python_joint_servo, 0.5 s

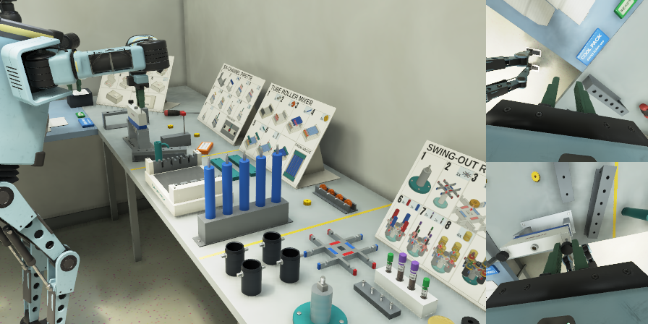R joints 115 37 -99 107 -86 84 -90, 460 -153 996, 0 0 -100, -36 -93 0, 20. L joints 95 57 -75 118 86 -98 -29, 418 267 993, -1 1 -100, 100 1 -1, 30. Torso joints 469. Base. Camera -666 -1689 1508, 69 61 -38, 66 -75 0
right.servo_j([2.003, 0.644, -1.725, 1.860, -1.508, 1.463, -1.567])
right.gripper.move(0.020)
left.servo_j([1.653, 0.993, -1.304, 2.063, 1.495, -1.702, -0.508])
left.gripper.move(0.030)
torso.move(0.469)
base.move(0.000, 0.000, 0.000)

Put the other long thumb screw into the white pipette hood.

right.servo_j([1.982, 0.643, -1.735, 1.865, -1.531, 1.446, -1.560])
right.gripper.move(0.000)
